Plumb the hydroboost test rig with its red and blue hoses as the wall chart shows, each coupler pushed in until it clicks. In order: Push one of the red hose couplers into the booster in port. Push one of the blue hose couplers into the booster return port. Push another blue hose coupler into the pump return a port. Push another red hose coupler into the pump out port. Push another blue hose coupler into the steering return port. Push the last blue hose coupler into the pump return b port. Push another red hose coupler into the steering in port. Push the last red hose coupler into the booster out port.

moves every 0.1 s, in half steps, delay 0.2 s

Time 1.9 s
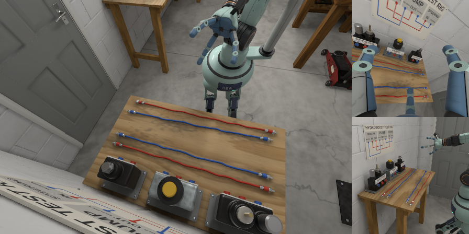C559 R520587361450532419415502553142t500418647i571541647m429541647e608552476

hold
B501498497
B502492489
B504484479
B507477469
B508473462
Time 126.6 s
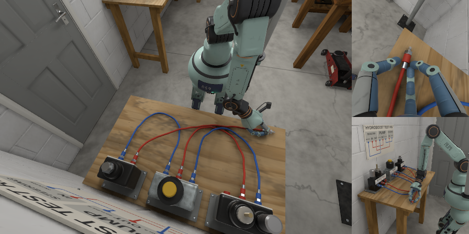C559 R590683334566569470469489406016t500468646i508503647m494504647e545554367

Rt500505500
Rt500506500
Rt500505500
Rt500506500
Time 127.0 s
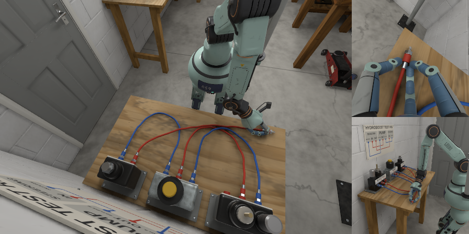C559 R590683334566569470469488406012t500471647i507502648m495502647e545554367

Rt500507497i489496494m509495494
hold
Rt500505498i488495494m510495495
R498502499t500505499i488495494m511495495
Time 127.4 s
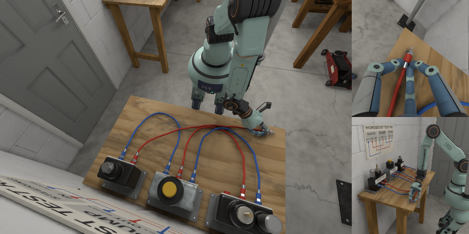C559 R590683334566569470469488406008t500476646i507502648m495502647e545554367

Rt500506498i487495493m512495494
Rt500507498i485494492m513494493
Rt500508497i484493491m514494492
Rt500509497i483493490m514493491
Rt500510496i482492489m516493489
Rt500511496i481492488m517492489
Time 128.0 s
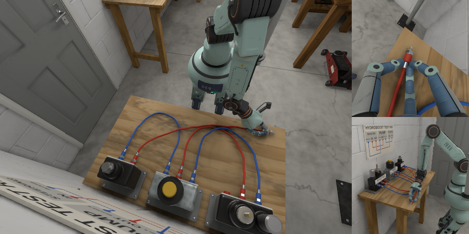C559 R590683333566569470469488406007t500476646i507501648m496501647e545554367

Ri480491487m518492488
Rt500512495i479491486m518491487
R498498499t500513494i478490485m519491486
R498484496t500514494i477490484m520490485
R495466494500504500500t500514494i476489483m521489484
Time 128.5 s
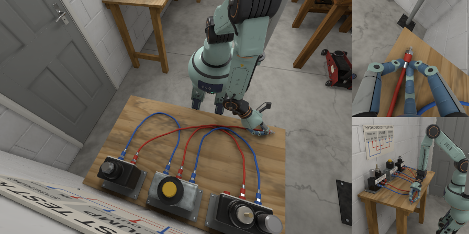C559 R589683333566569470469488406007t500477646i507501648m496500647e545554367

R490456490498514499500t500515493i475489482m522489483
R485456484498524499500t500516493i474488481m523488482
R483462480498532499500t500517492m524488481
R483468480498536499500i473487479m525487480
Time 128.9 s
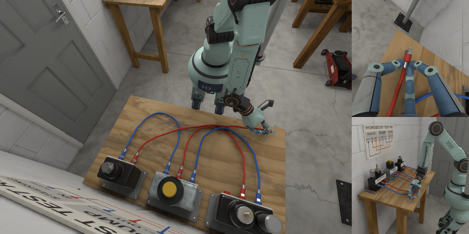C559 R588676331563569464462487408006t500477646i506501648m496501647e545549372

R483474480497538498500t500518491i472486478m526487479
R483476480496538499500t500519491i471486477m527486478
R479476477497538500500i470486476m528486477
R479478477498536499500t500520490i470485475m528485475
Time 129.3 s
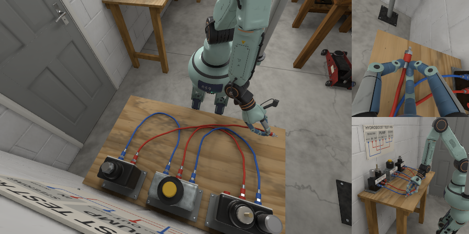C559 R584669326552567447439487422006t500478645i506501648m496501647e546543379

R479480477497536498500t500521490i469485474m529485475
R478482476497538498500t500522489i468484472m530484473
R476484475497538500500i467484472m531484472
R476484475497538500500t500523488i467483470m531483471
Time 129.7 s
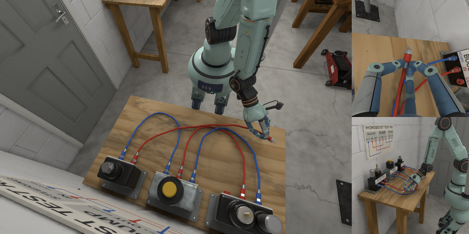C559 R578664320536566434419486443005t500478645i506501647m496501647e549539384

R475484477497538498500i466483469m532483470
R475486477497538498500t500524487i465482468m533482469
R473488475498538499500t500525487i465482467m534482468
R471490476497538500500t500526486i464481466m534482466
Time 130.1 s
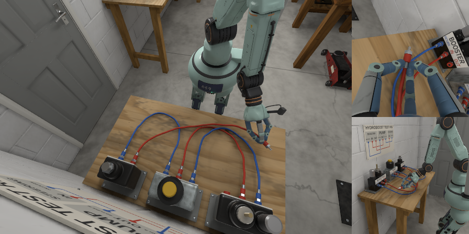C559 R572661315516564425406486468005t500478645i506501647m496501647e552538386

R469492477497538500500t500526485i463481464m535481465
R472494477498538499500t500527485i463481463m535481464
R469496477497538498500t500527484i462480462m536480462
R469496477496538499500t500528484i462480461m537480461
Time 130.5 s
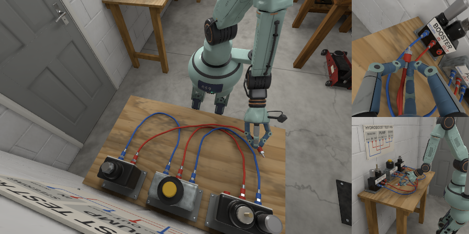C559 R566659309495563422401486495005t500479645i506501647m496501647e555538387

R468498476497538500500t500528483i461479459m537479460
R465502477498538499500t500529483i460479458m538479459
R455504469498534499500t500530482i460479457m538479457
R444512461498528499500i459478455m539478456
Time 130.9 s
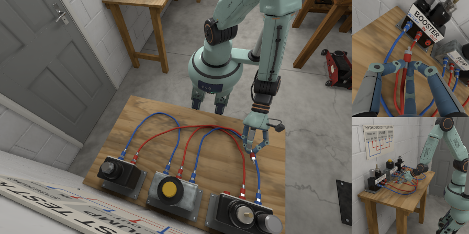C559 R558658304474562426404488524004t500479645i506501647m497501647e558540384

R436522455497516500500i460479456
R437532451t500527485i462480462m536480463
R449536455t500530482i460479456m539479457
R464534461t500533479i458477450m541477451
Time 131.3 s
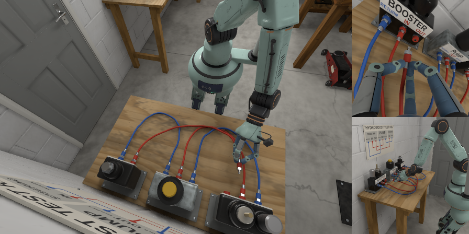C559 R545662295462561430409489540004t500479645i506501647m497501647e557545377

R480526470
R488518479
R496510489t500531481i459478454m539478455
R500504497t500526485i463480463m535481464
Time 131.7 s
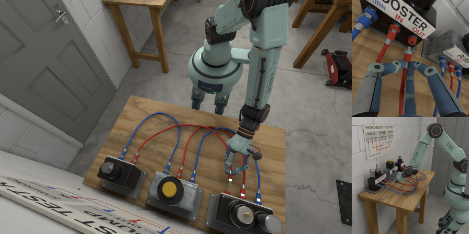C559 R538669287462561430409488540004t500479645i506501647m497501647e553552369

Rt500523488i465482468m533482469
hold
Rm533482468
hold
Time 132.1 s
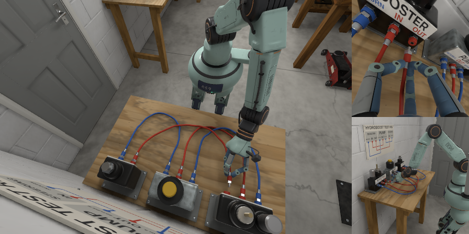C559 R538669286462560430409488540004t500479645i506501647m496501647e553554368

hold
R499500492501508498500
R496500485501514498500
R498502486503514500500
R498500489502512501500
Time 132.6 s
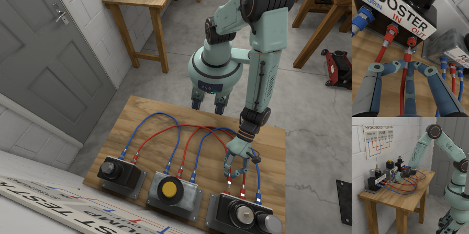C559 R538669285460561432411489543004t500479645i506501647m496501647e553554367

R499500494500506500500
hold
hold
hold
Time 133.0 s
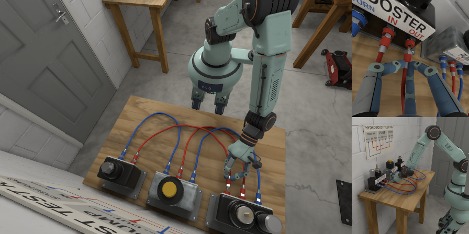C559 R537670283455562435414488549004t500479645i506501647m496501647e554556366

hold
R500500497
R498500493500502500500
R496502489
R496500489
R496500492
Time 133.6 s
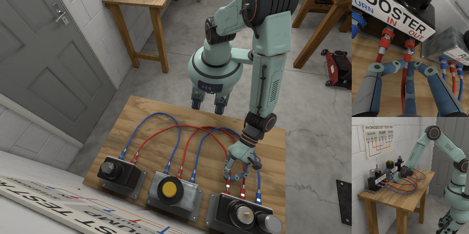C559 R537670282455562436414488550004t500479645i506501647m496501647e554556366

R496500492t500525486i464481465m535481465
Rt500528483i461479459m538479459
Rt500531480i459478453m540478453
Rt500532479i458477450m541477450
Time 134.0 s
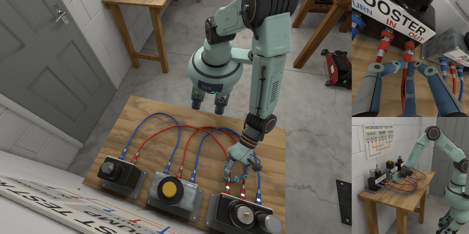C559 R536670281455562436414488549004t500479645i505502647m496501647e554557365

hold
hold
R494500488
R491500481
R493502480
